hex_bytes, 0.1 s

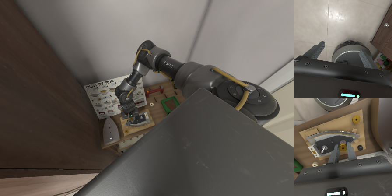R -114 720 315, 0 100 0, -96 0 -28, 24. L -278 1039 -444, 0 100 0, -32 0 95, 110. Base. Head -40 55. Camera 1609, 0 82 57, 100 0 0

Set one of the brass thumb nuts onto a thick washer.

7F680D800800800800D62800800800800800800000800800800800800
